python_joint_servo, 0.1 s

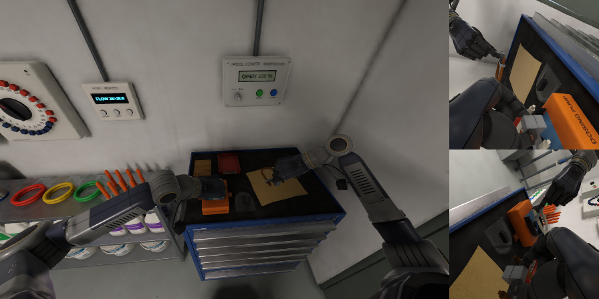R joints 61 62 -60 88 95 -91 -90, 497 -249 137, 41 10 -91, -21 98 1, 9, tips 15 29 124, 16 60 125, 7 45 62, -10 42 56, -22 42 51. L joints 40 65 -85 111 58 -53 -30, 467 1 114, 53 -5 -85, 0 100 -6, 8, tips 16 -30 124, 16 -62 125, 6 -45 63, -10 -42 56, -22 -42 51. Torso joints 685. Base. Camera 119 -8 599, 79 -6 -62, -8 -100 0
right.servo_j([1.072, 1.074, -1.042, 1.538, 1.659, -1.582, -1.578])
right.gripper.move(0.009)
right.move_thumb(0.015, 0.029, 0.124)
right.move_index(0.016, 0.060, 0.125)
right.move_middle(0.007, 0.045, 0.062)
right.move_ring(-0.010, 0.042, 0.056)
right.move_little(-0.022, 0.042, 0.051)
left.servo_j([0.707, 1.141, -1.492, 1.944, 1.014, -0.932, -0.531])
left.gripper.move(0.008)
left.move_thumb(0.016, -0.030, 0.124)
left.move_index(0.016, -0.062, 0.125)
left.move_middle(0.006, -0.045, 0.063)
left.move_ring(-0.010, -0.042, 0.056)
left.move_little(-0.022, -0.042, 0.051)
torso.move(0.685)
base.move(0.000, 0.000, 0.000)

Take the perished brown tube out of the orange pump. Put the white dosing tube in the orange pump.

right.servo_j([1.091, 1.114, -1.005, 1.391, 1.698, -1.676, -1.744])
right.gripper.move(0.000)
right.move_thumb(0.016, 0.046, 0.119)
right.move_index(0.019, 0.042, 0.119)
left.servo_j([0.711, 1.133, -1.500, 1.944, 1.009, -0.927, -0.534])
left.gripper.move(0.000)
left.move_thumb(0.016, -0.046, 0.119)
left.move_index(0.018, -0.046, 0.119)
left.move_ring(-0.011, -0.042, 0.056)
